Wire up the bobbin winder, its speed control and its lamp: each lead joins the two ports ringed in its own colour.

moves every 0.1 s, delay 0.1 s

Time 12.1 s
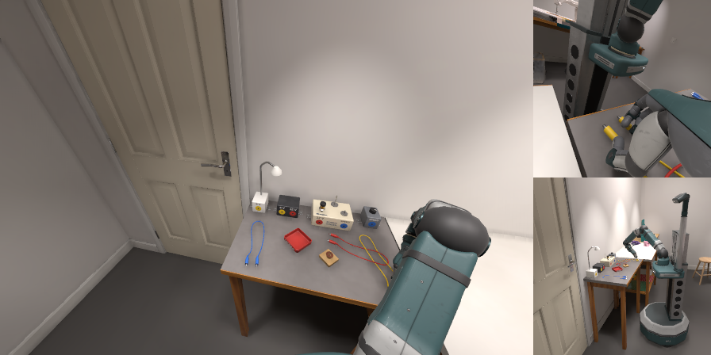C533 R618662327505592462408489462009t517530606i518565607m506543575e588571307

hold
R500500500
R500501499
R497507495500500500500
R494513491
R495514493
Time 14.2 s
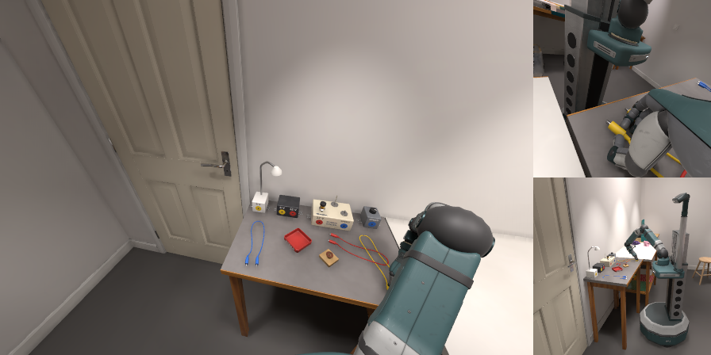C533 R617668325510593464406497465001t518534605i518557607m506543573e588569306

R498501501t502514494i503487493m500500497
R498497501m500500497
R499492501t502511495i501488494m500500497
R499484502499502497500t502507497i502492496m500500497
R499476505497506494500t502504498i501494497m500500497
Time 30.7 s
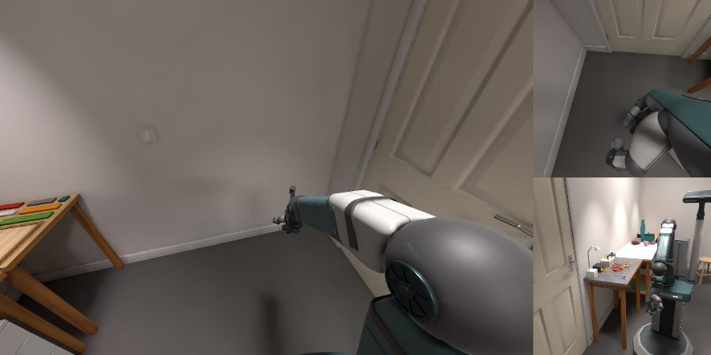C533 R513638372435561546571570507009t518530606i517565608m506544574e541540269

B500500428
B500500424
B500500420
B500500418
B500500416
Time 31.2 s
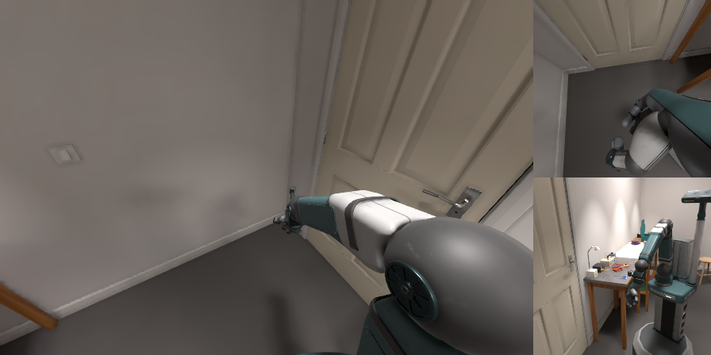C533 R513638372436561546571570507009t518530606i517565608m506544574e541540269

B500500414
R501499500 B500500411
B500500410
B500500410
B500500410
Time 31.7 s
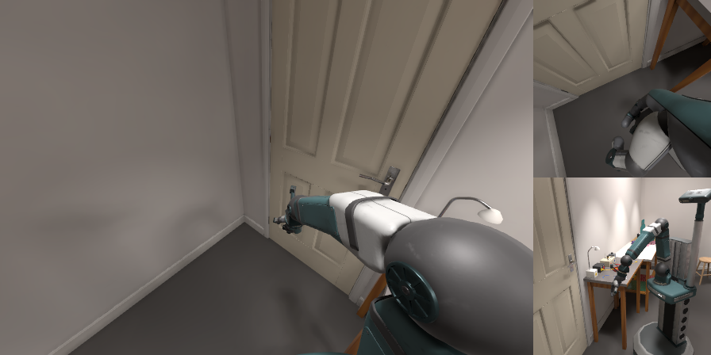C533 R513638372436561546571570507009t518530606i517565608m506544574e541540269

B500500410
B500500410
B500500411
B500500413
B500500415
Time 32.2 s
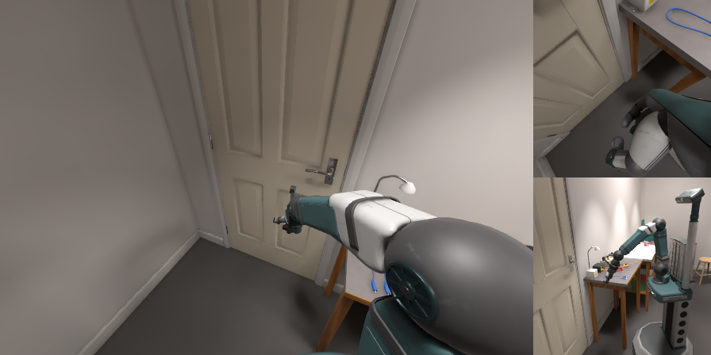C533 R513638372436561546571570507009t518530606i517565608m506544574e541540269

B500500417
B500500419
B500500422
B500500426
B500500431
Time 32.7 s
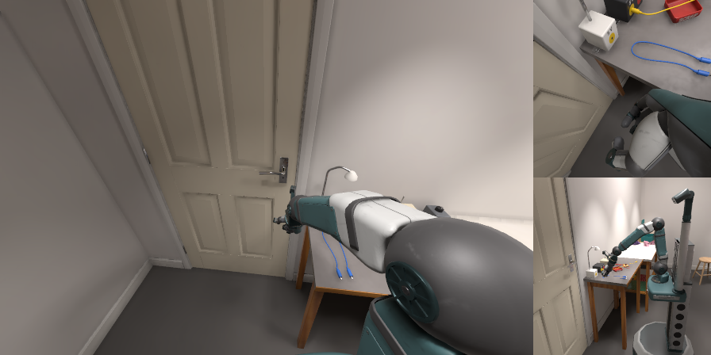C533 R513638372436561546571570507009t518530606i517565608m506544574e541540269

R500500500 B500500436
B500500440
B500500444
B500500449
R500500500 B500500455
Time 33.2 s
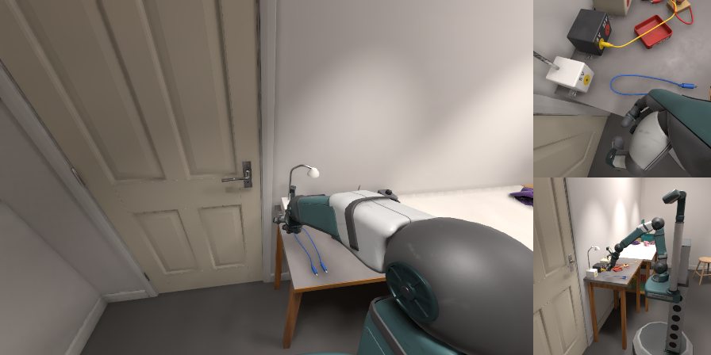C533 R513638372436561546571570507009t518530606i517565608m506544574e541540269

B500500460
B500500466
R500500500 B500500472
B500500478
B500500484
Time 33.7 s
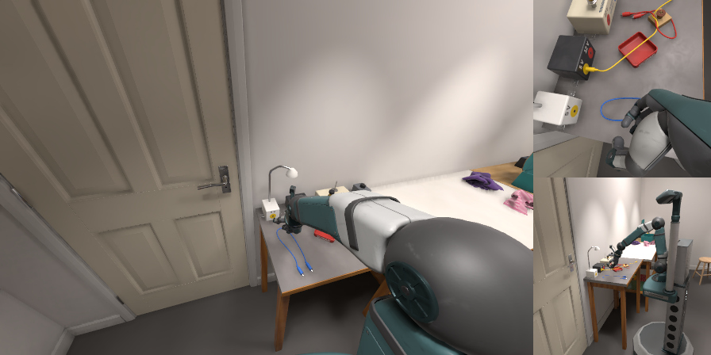C533 R513638372435561546571570507009t518530606i517565608m506544574e541540269

R499500500 B500500491
hold
R500500500
hold
hold
R510500505501500499500
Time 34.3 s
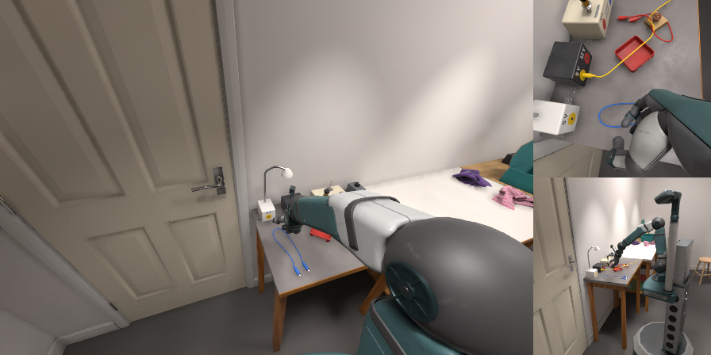C533 R513638372435561546571570507009t518530606i517565608m506544574e541540269

R522501510502500497500
R532502515504498495500
R539503518506496493500
R547504522507495491500
R553506525507494489500
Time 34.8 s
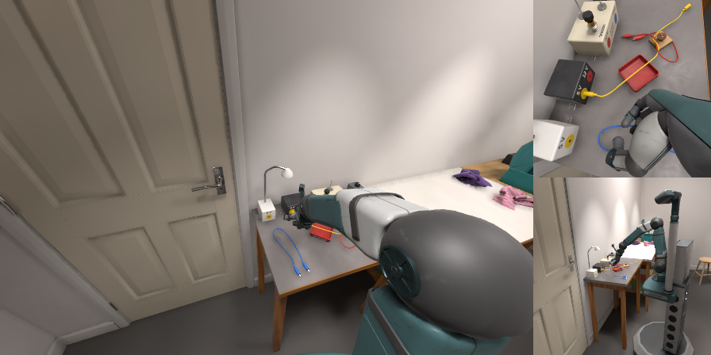C533 R529639380439563548577562516010t518530606i517565608m506544574e542540274

R558508527507493487500
R560509528507492486500
R561510528507492485500
R561512527506491484500
R561514527505491483500
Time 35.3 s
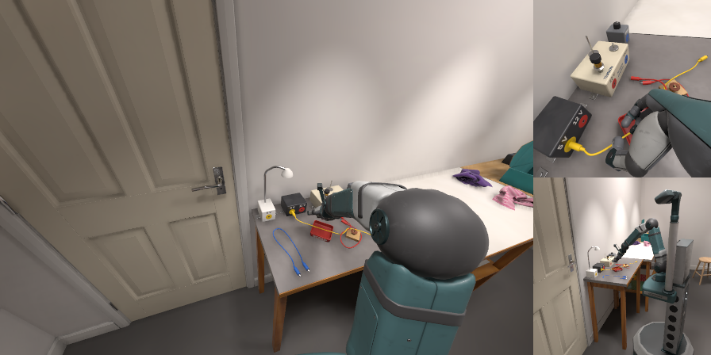C533 R557644394448572547585539534009t518530606i517565608m506544574e547544287

R560515527504491482500
R557517526504490482500
R553519524503490482500
R546520521502491484500
R538521517502493487500
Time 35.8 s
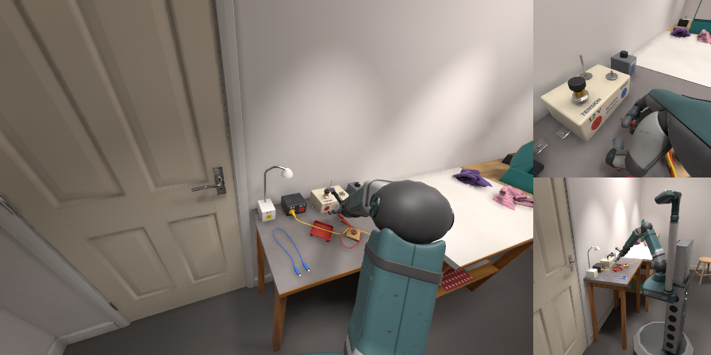C533 R584654407464582543586511551009t518530606i517565608m506544574e558553303

R527522511501496491500
R518521506
R510513503
hold
hold
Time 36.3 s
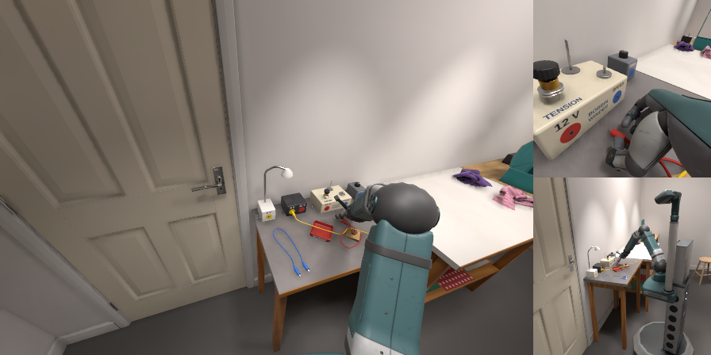C533 R592662411469585543584504554009t518530606i517565608m506544574e562558310

hold
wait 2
R504506502500501500500
R508512504
R507513504
R503510502
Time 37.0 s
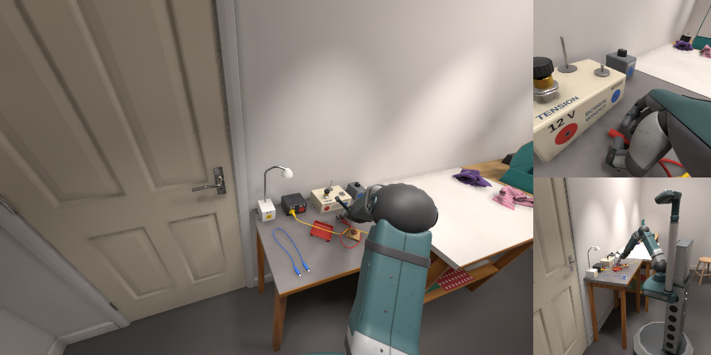C533 R594665412469585543585504553009t518530606i517565608m506544574e564561312

R500510500
R500509500
R500506500
hold
hold
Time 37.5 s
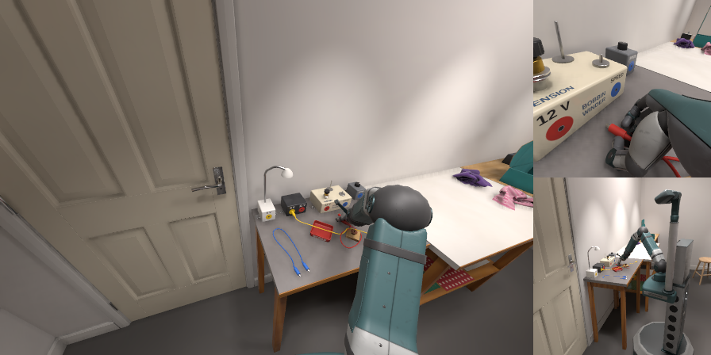C533 R595668412469585543585504553009t518530606i518565608m506544574e564562314

hold
Rt500505500i501495500
R501500500
hold
Ri500495500
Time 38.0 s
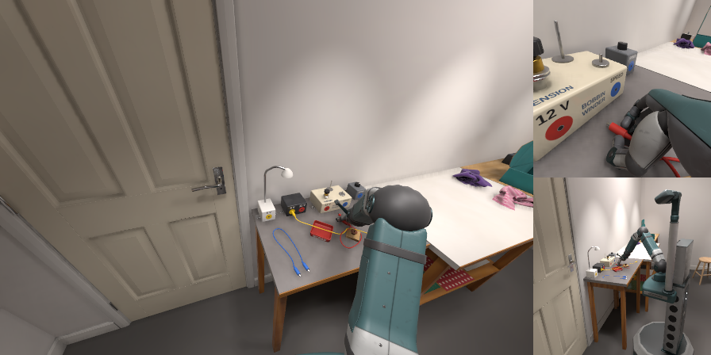C533 R595668412469585543585504553004t518533607i518561608m506544574e565562314

R500500500t500499499i500498499
Rt501505496i501493496m500500498
R500497500t501512493i502488493m500500497
R500492498i502489494m500500497
R502487491500502501500t501510496i502491496m500500497
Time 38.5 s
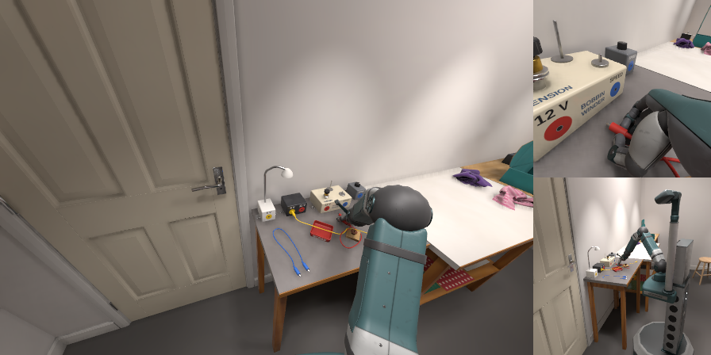C533 R595668412469585543585504553001t518535605i519557607m506544572e564562313

R505485482500504502500m500500497
R507480475500507504500m500500497
R507474470499509506500t501505498i500494497m500500497
R505464467498510508500i500493497m500500497
R501456467498510509500m500500497
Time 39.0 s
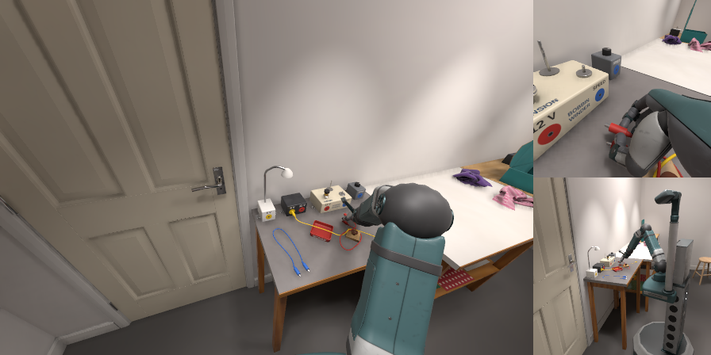C533 R597657401469583546590510543001t517535605i519558607m506544567e562552300

R492449473498509509500t502508497i502492496m500500497
R482447483498507509500t502509496i502491495m500500497
R467455498497503509500t502511495i502489494m500501498
R454469511497500509500t502512494i502488493
R447491521497498509500t502514493i502487492
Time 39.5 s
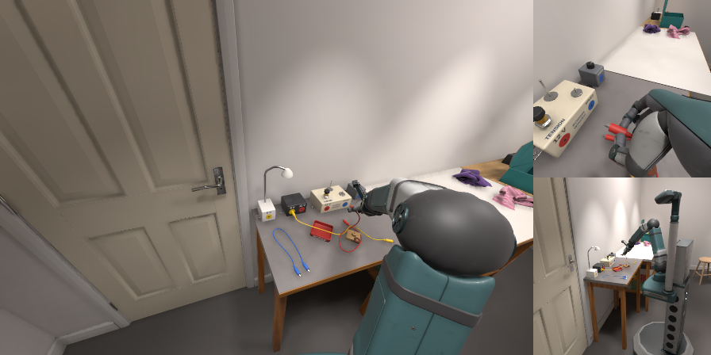C533 R588633393461579547591526532001t517535605i518557607m506544563e552543284

R445511524497498509500i503487492
R447528524496499509500t502515493i502486492
R451537522496499508500t503514493i501485491
R457541519496500507500
R462542515497501507500
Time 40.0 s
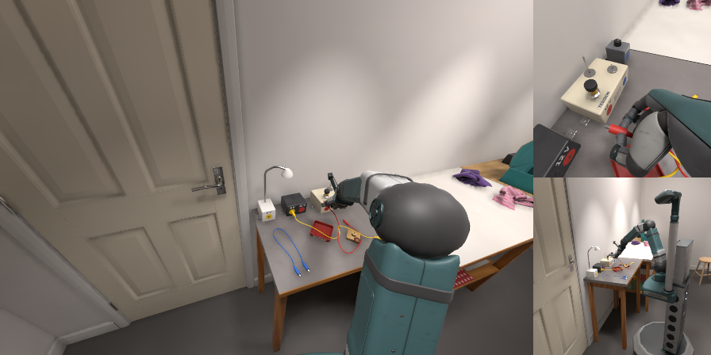C533 R562643403449575541586541531000t516536605i519557608m506545563e550548297

R469538511497502506500
R475534508497501504500
R481528507t504511495i502489493m500500499
R485522505500499501500t503506498i501493496
R492512503
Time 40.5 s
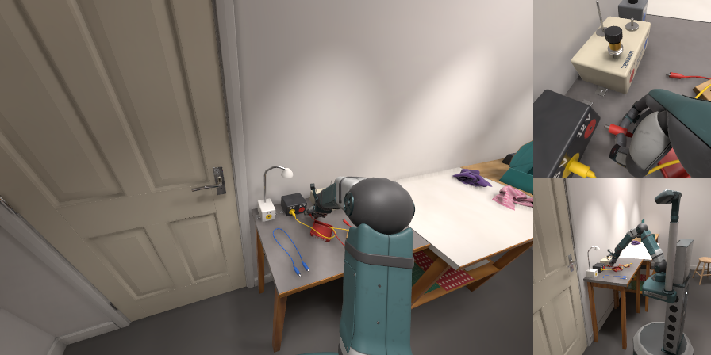C533 R549661408444573539583549528000t517535606i519557608m506545563e547555309

hold
R499500500t502508497i501492496
Rt502509496i502491495
R499500500t502511495i502489494
R498500505499501501500t502507497i501493496
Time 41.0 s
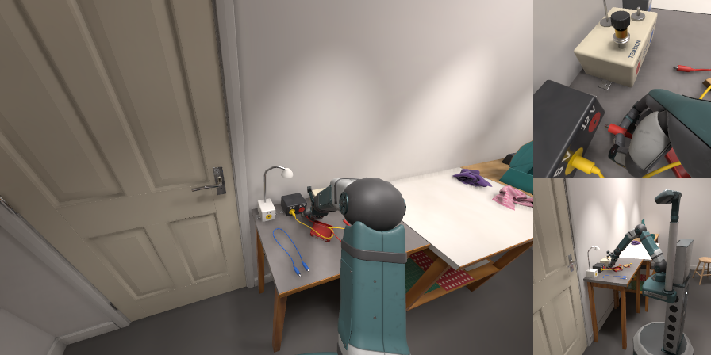C533 R547663408443573539582549529001t518535606i519557608m506545562e547555309

R496500509499502502500
R496501509
R497500507
R498500506
R499500505
